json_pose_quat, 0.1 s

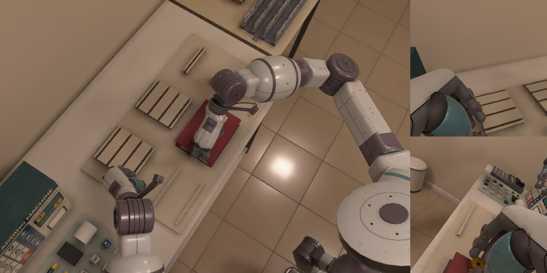R 671 1 90, -1 0 -100, -10 99 0, 16, tips 22 39 153, 34 75 155, 9 76 154. L 739 260 207, -2 -46 -89, -99 -14 9, 17, tips 21 -39 153, 30 -76 155, 6 -76 155. Base. Camera 413 494 1386, 20 -37 -91, -76 -64 9
{"right": {"position": [0.671, 0.001, 0.090], "rotation": [0.004, 0.052, -0.999, 0.000], "gripper": 0.016, "thumb": [0.022, 0.039, 0.153], "index": [0.034, 0.075, 0.155], "middle": [0.009, 0.076, 0.154]}, "left": {"position": [0.739, 0.260, 0.207], "rotation": [0.187, 0.742, -0.627, 0.147], "gripper": 0.017, "thumb": [0.021, -0.039, 0.153], "index": [0.030, -0.076, 0.155], "middle": [0.006, -0.076, 0.155]}, "base": [0.000, 0.000, 0.000]}

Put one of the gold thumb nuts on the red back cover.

{"right": {"rotation": [0.004, 0.051, -0.999, 0.000], "gripper": 0.002, "thumb": [0.022, 0.049, 0.150], "index": [0.033, 0.069, 0.153], "middle": [0.009, 0.072, 0.153]}, "left": {"rotation": [0.187, 0.742, -0.627, 0.146], "gripper": 0.016}}
